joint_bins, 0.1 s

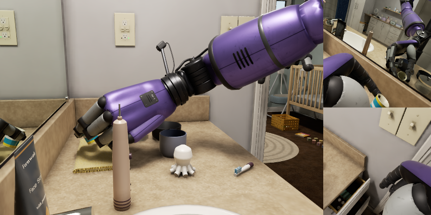R joints -28 1 -37 143 139 104 -79, 339 -180 215, 24 36 -90, 24 -92 -31, 122, tips 26 -19 216, 27 183 217, 11 76 130, -17 70 116, -37 68 104. L joints 45 -5 -77 39 -29 -47 167, 978 -56 75, 64 -51 -57, -62 -78 0, 16, tips 26 -52 218, 27 -113 220, 12 -76 125, -17 -71 111, -37 -69 100. Torso joints 807. Camera 894 695 290, -15 -97 -21, -99 15 0

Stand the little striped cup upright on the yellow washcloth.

128 128 128 128 128 128 128 185 128 128 128 128 128 128 128 128 128 128 128 128 128 128 128 128 127 128 125 127 130 130 20 128 128 128 128 128 128 128 128 128 128 128 128 128 128 128 128
